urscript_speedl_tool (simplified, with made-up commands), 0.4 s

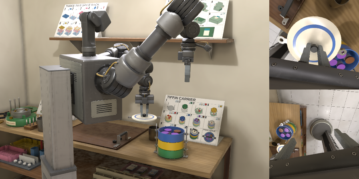R 236 200 1327, 0 100 0, -20 0 -98, 110. L 59 492 1755, -1 100 0, 100 1 -2, 20. Camera 715, 0 19 98, 100 0 0

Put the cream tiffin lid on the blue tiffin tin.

right: speedl(in_tool([0.000, 0.000, 0.000, 0.00, 0.00, 0.00]), a=5)
right: rq_move(0)
left: speedl(in_tool([-0.104, 0.200, -0.057, -0.02, 0.00, 0.43]), a=5)
left: rq_move(255)
